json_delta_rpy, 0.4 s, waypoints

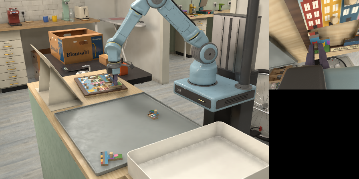R 514 -187 911, 0 0 -100, -14 -99 0, 11. Base. Camera 1135 1109 1417, -46 -81 -36, -86 50 -2

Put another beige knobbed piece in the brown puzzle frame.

{"arm": {"position": {"x": 0.1, "y": 0.5, "z": -3.0}, "rotation": {"roll": 0.0, "pitch": 0.0, "yaw": -0.4}, "grip": 0.00}, "base": {"forward": 0.0, "left": 0.5, "turn_left": 0.0}}
